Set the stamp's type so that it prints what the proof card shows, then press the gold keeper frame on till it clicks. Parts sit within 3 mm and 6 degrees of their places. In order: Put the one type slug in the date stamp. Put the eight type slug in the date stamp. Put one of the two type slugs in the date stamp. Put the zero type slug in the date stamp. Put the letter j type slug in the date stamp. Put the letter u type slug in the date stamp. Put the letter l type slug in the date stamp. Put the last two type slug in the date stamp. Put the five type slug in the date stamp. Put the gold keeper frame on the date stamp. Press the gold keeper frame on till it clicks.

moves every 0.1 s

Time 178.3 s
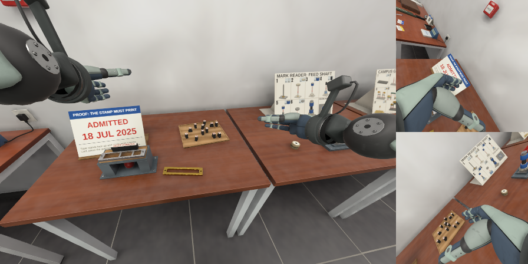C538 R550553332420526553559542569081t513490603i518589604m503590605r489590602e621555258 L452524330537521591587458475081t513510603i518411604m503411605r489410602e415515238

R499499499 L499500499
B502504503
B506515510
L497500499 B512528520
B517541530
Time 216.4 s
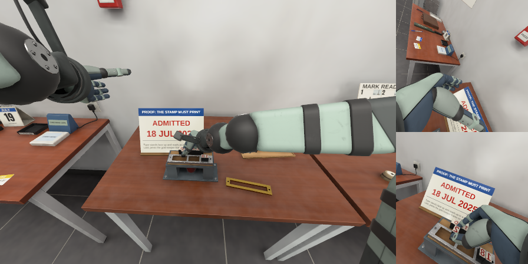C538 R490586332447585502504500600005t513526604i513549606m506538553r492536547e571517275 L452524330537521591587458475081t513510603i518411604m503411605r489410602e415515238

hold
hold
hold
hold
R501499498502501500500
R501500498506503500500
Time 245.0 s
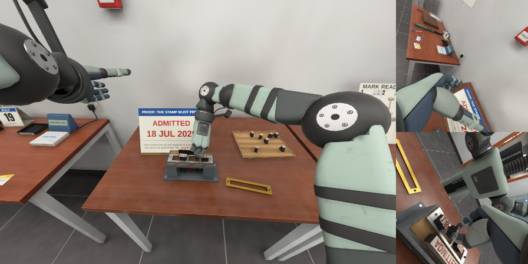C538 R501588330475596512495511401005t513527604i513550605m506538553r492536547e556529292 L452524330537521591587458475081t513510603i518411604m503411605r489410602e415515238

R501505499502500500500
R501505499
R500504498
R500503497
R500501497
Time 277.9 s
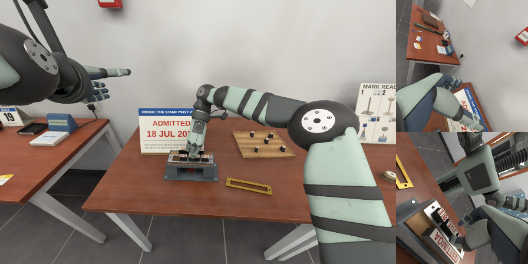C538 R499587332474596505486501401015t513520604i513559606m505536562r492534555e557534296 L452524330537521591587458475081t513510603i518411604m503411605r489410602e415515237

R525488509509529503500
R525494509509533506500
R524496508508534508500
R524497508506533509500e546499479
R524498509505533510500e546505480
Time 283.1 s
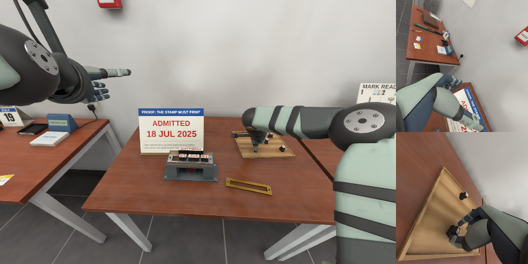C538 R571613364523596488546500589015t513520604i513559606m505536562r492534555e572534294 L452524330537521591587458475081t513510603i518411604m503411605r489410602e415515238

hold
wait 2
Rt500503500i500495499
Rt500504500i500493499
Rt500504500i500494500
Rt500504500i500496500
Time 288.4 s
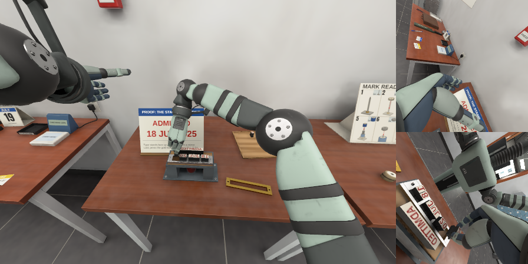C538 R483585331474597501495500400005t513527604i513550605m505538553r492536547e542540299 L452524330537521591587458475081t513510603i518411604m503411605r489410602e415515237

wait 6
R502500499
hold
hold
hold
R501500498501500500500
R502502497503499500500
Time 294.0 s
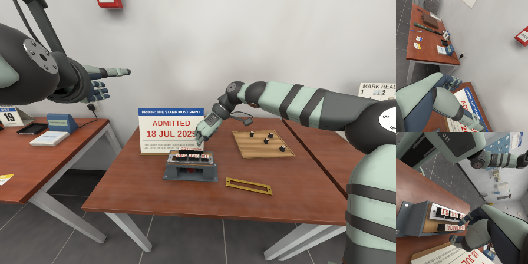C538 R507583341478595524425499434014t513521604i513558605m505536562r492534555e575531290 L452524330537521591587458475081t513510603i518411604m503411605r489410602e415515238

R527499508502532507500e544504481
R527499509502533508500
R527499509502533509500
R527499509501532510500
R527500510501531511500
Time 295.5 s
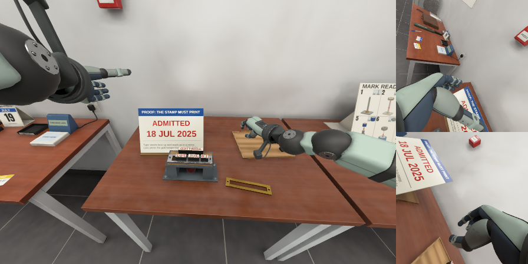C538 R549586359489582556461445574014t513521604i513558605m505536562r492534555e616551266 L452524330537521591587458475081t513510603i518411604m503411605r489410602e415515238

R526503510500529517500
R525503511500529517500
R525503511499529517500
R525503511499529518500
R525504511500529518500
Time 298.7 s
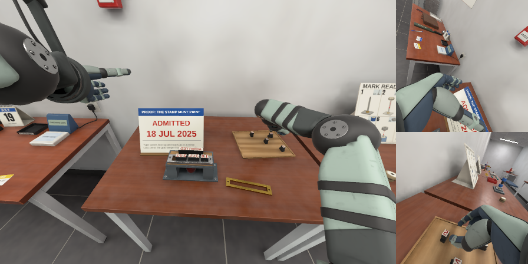C538 R599604384507584554599499488014t513521604i513558605m505536562r492534555e573544300 L452524330537521591587458475081t513510603i518411604m503411605r489410602e415515238

R501510509
R502515514
R501517512
R501516506
R500511501
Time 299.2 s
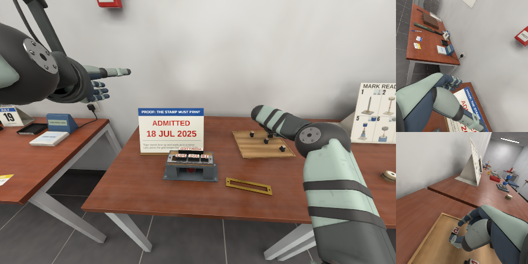C538 R599612389507584554599499488014t513521604i513558605m505536562r492534555e570551304 L452524330537521591587458475081t513510603i518411604m503411605r489410602e415515237

R500506499
hold
hold
hold
R500500499t500503500i500497500
Rt500504500i500495500
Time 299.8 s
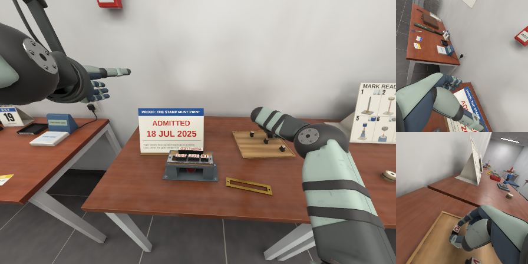C538 R600613389507584554599499488012t513522604i513557605m505536562r492534555e570552305 L452524330537521591587458475081t513510603i518411604m503411605r489410602e415515237

R501500498
Rt500504500i500495500
R500499499i500495500
Rt499503500i500495500
Rt500501500i500498499
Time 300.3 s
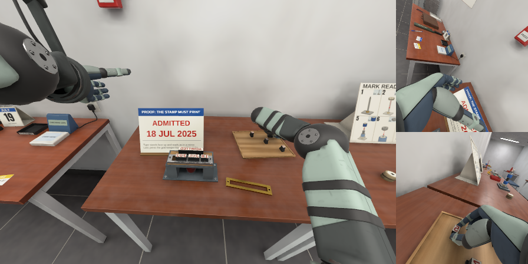C538 R600613389507584554599499488006t513525604i513551606m505537562r492534555e570552305 L452524330537521591587458475081t513510603i518411604m503411605r489410602e415515237

Rt500505499i501494498m500500499r500500499
R499495499t501510497i502490496m500500497r500500497
R499489498t501512496i502489496
R494475496501499500500t501513496i502489496m500500497
R486463492501497500500m500500497r500500498
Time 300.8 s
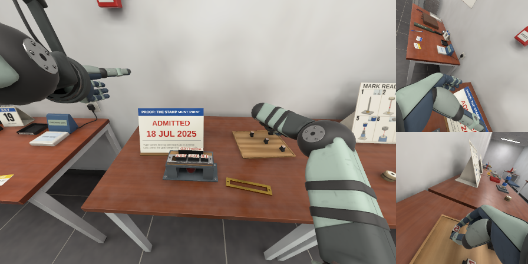C538 R598606388506584554599500489005t513526604i514550605m505537559r492534552e570549303 L452524329537521591587458475081t513510603i518411604m503411605r489410602e415515237

R472461485501491499500r500500498
R459468479501485498500m500500497r500500498
R453475476501481497500
R450479475501479497500m500500497r500500498
R449483475501478497500
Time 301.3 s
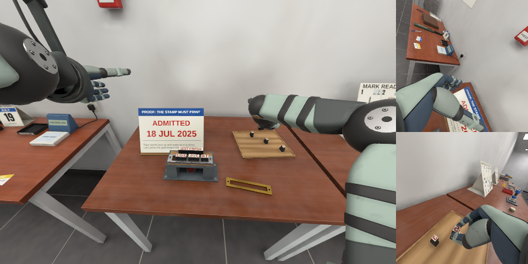C538 R575592377493582556598495520005t513526604i514550605m506537555r492534549e574531291 L452524330537521591587458475081t513510603i518411604m503411605r489410602e415515238

R449485475501478497500
R448487475500478496500t502512496m500501498r500501498
R447488475499478496500
R447490475499478497500
R448491475499478498500e500491489
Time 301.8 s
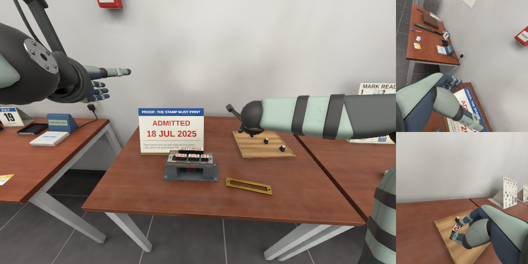C538 R546586364476584549581489557005t513527604i514550605m506538553r492535547e574522280 L452524330537521591587458475081t513510603i518411604m503411605r489410602e415515238

R448492475499478498500r499501500e500493491
R448492475498478498500e498494492
R448493475497477499500
R448494475497477500500
R447496475497477500500
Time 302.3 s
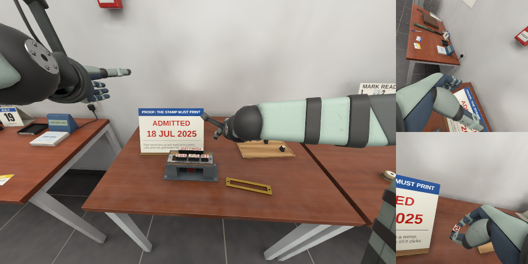C538 R518583350461586533551491586005t513527604i514550605m506538553r491536547e573519276 L452524330537521591587458475081t513510603i518411604m503411605r489410602e415515238

R447496476497476501500
R447497476497476503500
R448499476496477504500
R450501476496479504500
R454502478497483504500
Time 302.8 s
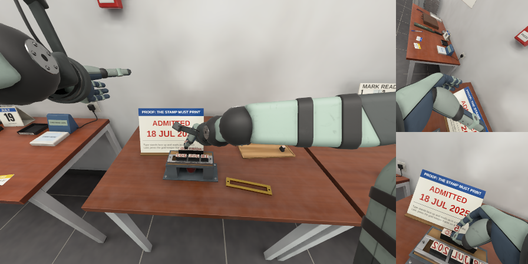C538 R489582336448585508512498599005t513527604i514550605m506538553r491536547e570519278 L452524330537521591587458475081t513510603i518411604m503411605r489410602e415515238

R464504483498489503500
R476505489499495501500
R487505493499498501500
R495504497
hold
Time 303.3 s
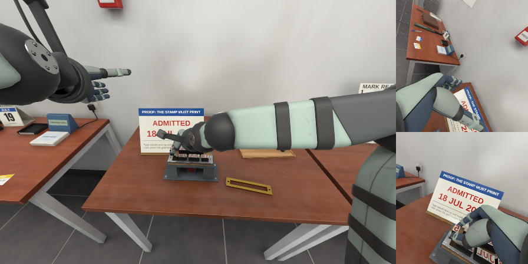C538 R480585332446584502504500600005t513527604i514550605m506538553r491536547e564520280 L452524330537521591587458475081t513510603i518411604m503411605r489410602e415515238

hold
hold
hold
R501500498
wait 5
R501499500
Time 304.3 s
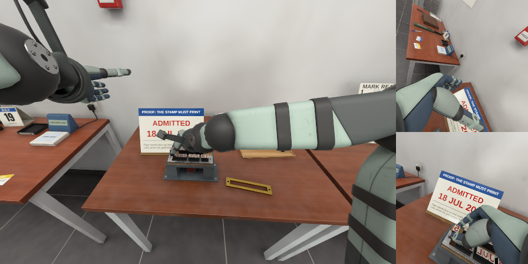C538 R480585332446584502505500600005t513527604i514550605m506538553r491536547e564520280 L452524330537521591587458475081t513510603i518411604m503411605r489410602e415515238

hold
R501500499
Re501503504
hold
R500500499501500500500
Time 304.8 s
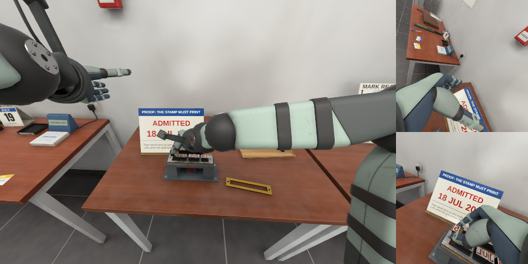C538 R480585332446584502505500600005t513527604i514550605m506538553r491536547e565520281 L452524330537521591587458475081t513510603i518411604m503411605r489410602e415515238

R501502498504501500500t503511497
R501503496506502500500
R501504496508502500500
R501505497508501499500
R501506498506500499500
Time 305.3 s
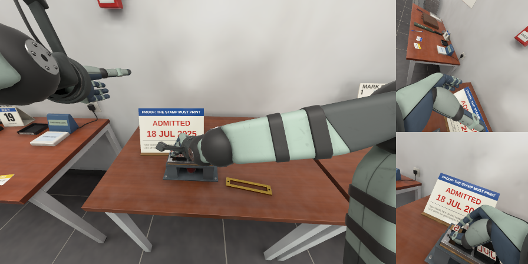C538 R480588331447583513507488599005t515527604i514550605m506538553r491536547e562519280 L452524330537521591587458475081t513510603i518411604m503411605r489410602e415515238

R502505499504500500500
R503505499
R502504498501500500500t500512496
R501504498501500500500
R501504499
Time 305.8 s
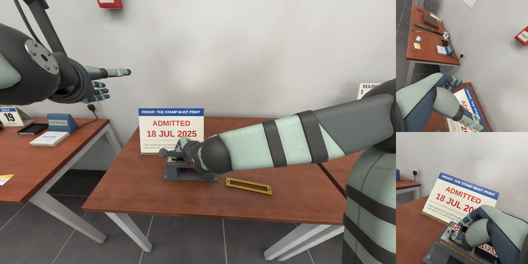C538 R481590331446583516507485599005t514527604i514550605m506538553r491536547e561519281 L452524330537521591587458475081t513510603i518411604m503411605r489410602e415515238

R501503498
R500502497499500500500
R500501499494500501500
R501502501489500501500
R501503502489500500500
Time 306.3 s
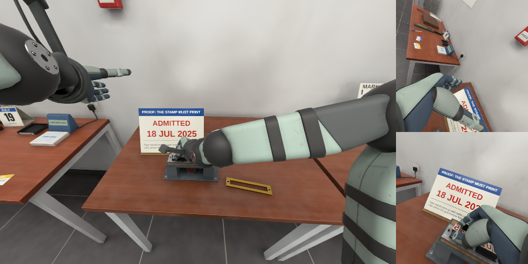C538 R481592331446584508507496600004t514528604i514551605m506538553r491536547e562521282 L452524330537521591587458475081t513510603i518411604m503411605r489410602e415515238

R501503502492500500500
R500503501
R500503499
R500502499500500500500
hold
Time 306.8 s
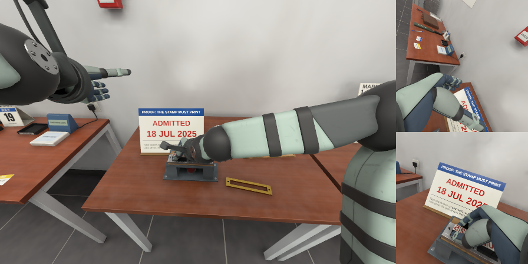C538 R481593332446584503507501600004t514528604i514551605m506538553r491536547e563522284 L452524330537521591587458475081t513510603i518411604m503411605r489410602e415515238

Rt500510497i501487496
hold
R501499499t500507498i501491497
R501499499t501502499i501498499
Rt501500500i501501500
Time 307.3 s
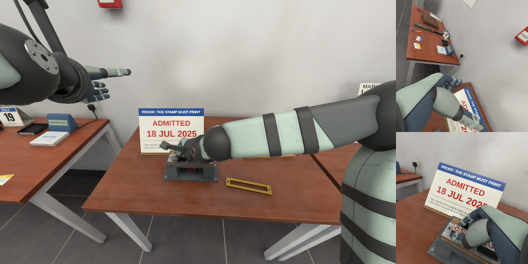C538 R481593332446584503507501600005t513527604i513551605m506538553r491536547e563522284 L452524330537521591587458475081t513510603i518411604m503411605r489410602e415515238

Rt501500500
Rt500499500i500501500
Ri500501500
Rt500497500i500503500
Rt500497500i500504500
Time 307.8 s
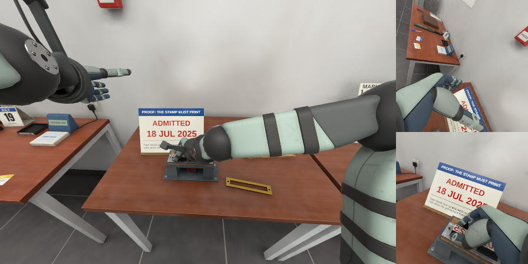C538 R481593332446584503507501600009t514524604i514554606m506538553r491536547e563522284 L452524330537521591587458475081t513510603i518411604m503411605r489410602e415515238

Rt500497500m500500502r500499502
Ri499503500m500500505r500499504
hold
Rt500499500m500499504r500499503
Ri499502500m500500501
R501500499m500499501
hold
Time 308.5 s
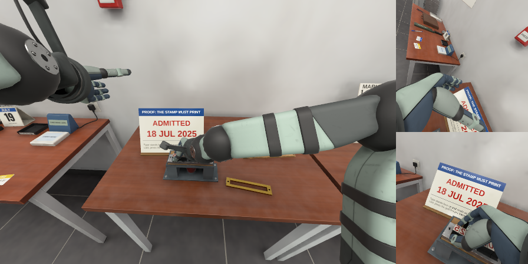C538 R481593332446584503507501600013t513522604i513557605m506537558r491534552e563522284 L452524330537521591587458475081t513510603i518411604m503411605r489410602e415515238

R501500498
R501499497
R501495498i500502500
R502489498501499500500i500502500
R508479498508494500500i500500499m500500502r501500502
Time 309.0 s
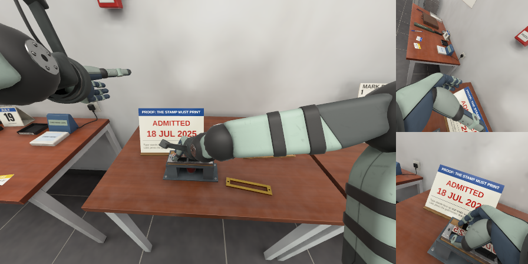C538 R482590331446584504505499600014t513522604i513559605m506537558r491534552e563521282 L452524330537521591587458475081t513510603i518411604m503411605r489410602e415515238

R515473497515489499500t499499500i500499500m500500503r501500503
R521477495521484498500
R523485494524480496500r500500502
R524491494525478494500m500500502
R524493494525478493500e554531499
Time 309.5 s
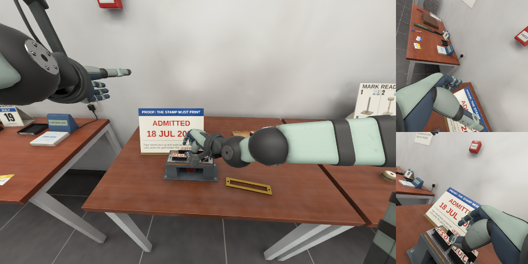C538 R492581329447583520471461587014t513521604i513558605m506536562r492534555e584524277 L452524330537521591587458475081t513510603i518411604m503411605r489410602e415515238

R525496493524478492500
R526497493523477490500
R526497493522476488500
R526498493521476487500
R526500493520476486500
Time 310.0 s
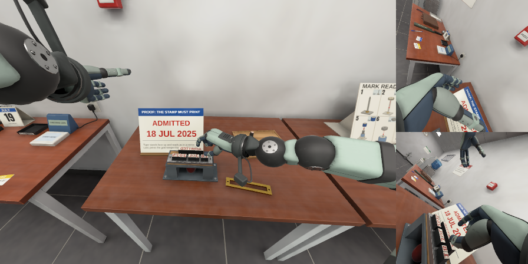C538 R506580326452582531432442545014t513521604i513558605m506536563r492534555e609544272 L452524330537521591587458475081t513510603i518411604m503411605r489410602e415515238

R525501493519475485500
R525501493517474484500
R525502494515474483500
R525503494513474482500
R525504494511473481500
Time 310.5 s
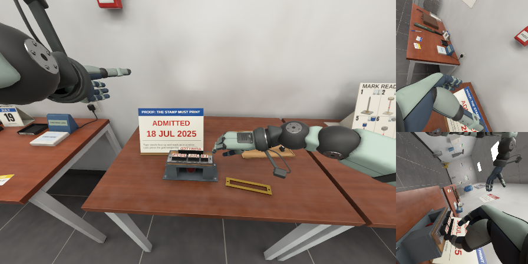C538 R519581324459585534409458496014t513521604i513558605m506536563r492534555e616550266 L452524330537521591587458475081t513510603i518411604m503411605r489410602e415515238

R524504493509473481500
R524505493507472481500
R523506494505472481500
R522508495503471481500
R522510495500471481500
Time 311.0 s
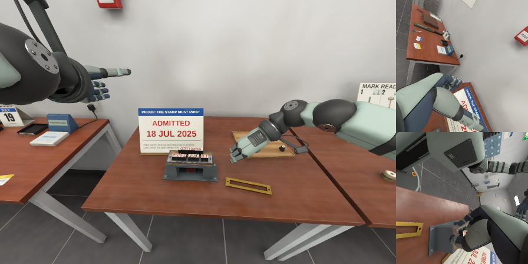C538 R534585321474593526420494440014t513521604i513558605m506536563r492534555e608539268 L452524330537521591587458475081t513510603i518411604m503411605r489410602e415515238

R521511495498471482500
R519512496497471483500
R518514496495470483500
R516516496492471484500
R514518497491473486500
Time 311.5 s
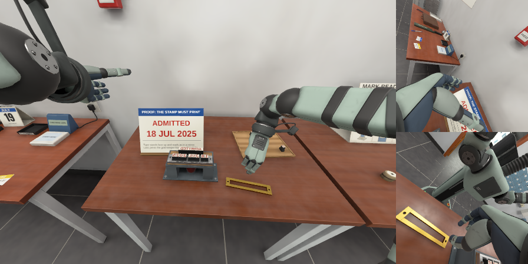C538 R545593319493600507462504407014t513521604i513558605m506536563r492534555e581521274 L452524330537521591587458475081t513510603i518411604m503411605r489410602e415515238

R511521498493480490500
R508520498495487494500
R505514498
R503507499500498499500
R501502499
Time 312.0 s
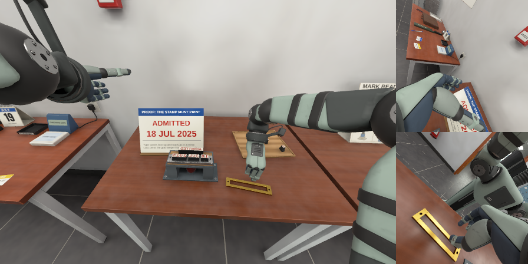C538 R549600318500600500479500402014t513521604i513558605m506536563r492534555e566519279 L452524330537521591587458475081t513510603i518411604m503411605r489410602e415515238

hold
R499500499500500500500
hold
hold
Rt500499501i500501500
R500501499t500495501i500504500
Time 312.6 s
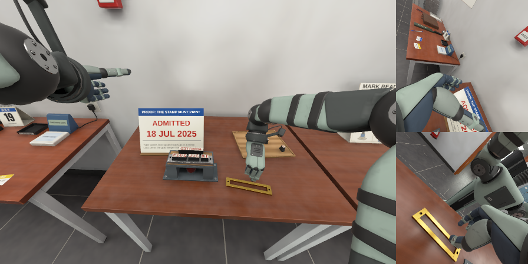C538 R548600318500600500479500402015t512520604i513559605m506536563r492534555e565520280 L452524330537521591587458475081t513510603i518411604m503411605r489410602e415515238

R500503499t500492500i500508500
R501508499t500492500
R501512498i500505500
R501515498
R501516498e497504506
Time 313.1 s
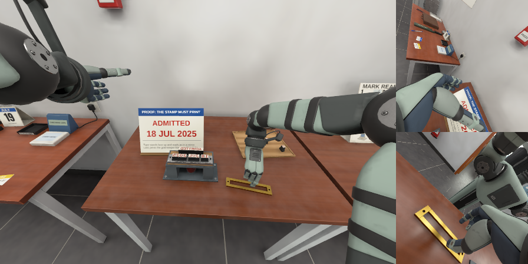C538 R549605318500600500479500402027t512512605i513566605m506536563r492534555e566521282 L452524330537521591587458475081t513510603i518411604m503411605r489410602e415515238

R501516499e495504506
R501516498e496505507
R501517498e496506508
R501516499e495505508
R501513499e496505508
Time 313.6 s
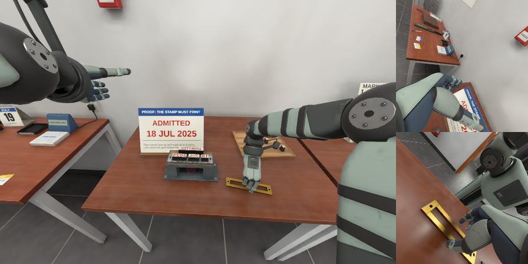C538 R549615317500600500479500402027t512512605i513567605m506536563r492534555e564523285 L452524330537521591587458475081t513510603i518411604m503411605r489410602e415515238

R500510499e497504506
R500506499e497504504
R500503499e497502503
Re498501502
hold
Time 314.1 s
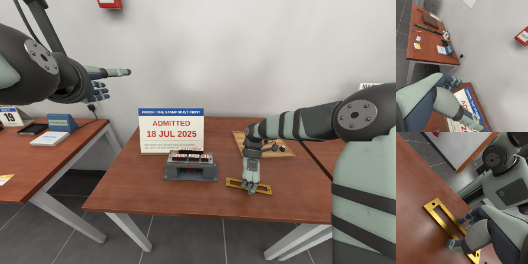C538 R549617317500600500479500402027t512512605i513566605m506536563r492534555e562524287 L452524330537521591587458475081t513510603i518411604m503411605r489410602e415515238

R500501499500501500500
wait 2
Rt500503500i499499500
R500501500500500500500t500506500i499495500
hold
Rt500506500i500495500e496501502
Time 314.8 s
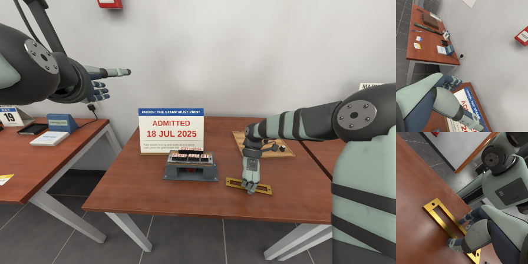C538 R549617317500600499478499402024t512514605i512564605m506536563r492534555e562525287 L452524330537521591587458475081t513510603i518411604m503411605r489410602e415515238

Ri501494500
Rt500505500
Rt500501500i500494500
Rt501504499i501495499
Rt501510498i502490498m500500498r500500498
R501501500t501516496i502486496m500500497
R501498500i502486497r500500497
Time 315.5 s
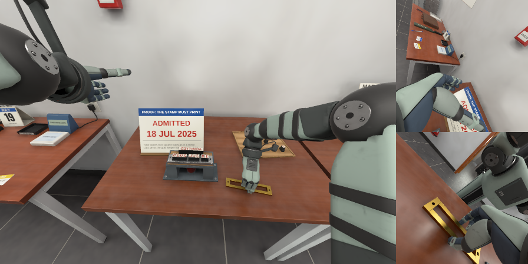C538 R549617317500600499478499402019t513517604i513561605m506536561r492534554e562525287 L452524330537521591587458475081t513510603i518411604m503411605r489410602e415515238

R501492499t501515497i502485497m500500497
R500473499m500500497r500500498
R497455499501500500500r500500498
R491444500
R484441502m500500497r500500498
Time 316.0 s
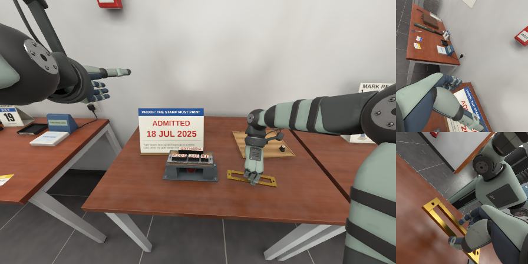C538 R547601318500600500478500402019t513517604i513561606m506536557r492534551e564519279 L452524330537521591587458475081t513510603i518411604m503411605r489410602e415515238

R475444506
R468451508501501500500r500500498
R468463507506510503500m500500498r500501498
R473475504512519507500
R480484502515526510500
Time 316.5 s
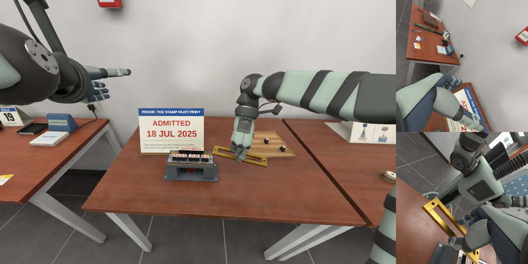C538 R533578321497599510464508407019t513517604i513561606m506537554r492535548e572518274 L452525330537521591587458475081t513510603i518411604m503411605r489410602e415515237

R485490500515528512500t502515497m500501499r500501499e539504480
R487492501514529514500
R487493502512530515500
R485494502509530516500
R484494501507529517500e535519489
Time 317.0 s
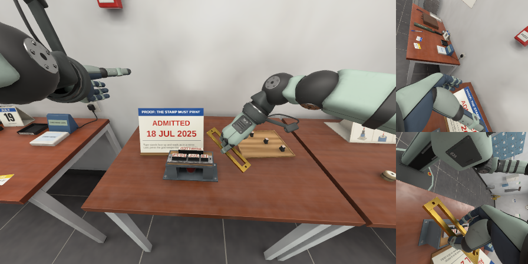C538 R524574324486592537419511442019t513518604i513561606m506537553r492536547e592522265 L452524330537521591587458475081t513510603i518411604m503411605r489410602e415515238

R483495501505529518500e535525497
R483496502503529519500e531529504
R483497504501529519500e523527508
R483497504499530519500e514522510
R482498504496530518500e504510509
